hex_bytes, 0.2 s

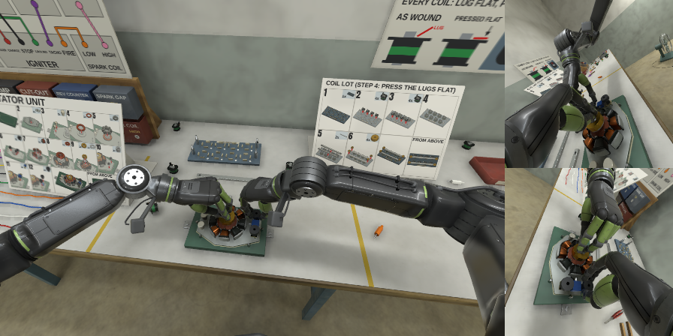R 8 516 329, -1 100 0, -86 -1 50, 15, tips 12 29 124, 23 56 125, 6 63 125, -10 43 56, -22 42 51. L -70 493 315, 48 88 3, -88 48 -5, 0, tips 16 -47 122, 24 -51 126, 6 -48 124, -10 -42 58, -22 -41 53. Base. Head -6 46. Camera 1377, 0 72 70, 100 0 0

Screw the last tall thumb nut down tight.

7FD7F680A7F67F0827FE780E801801800800800800800800800800800800800800800800800800800800FFF800800800800800800800800800800800800800800800800800800800800
